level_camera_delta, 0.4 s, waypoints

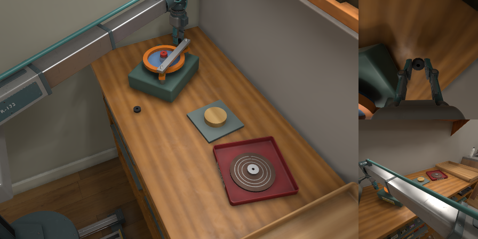R -11 852 1263, 0 100 0, 63 0 78, 29. Base. Camera 916, -1 75 66, 100 1 0

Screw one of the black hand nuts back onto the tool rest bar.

R517400432500428500471 B500500500
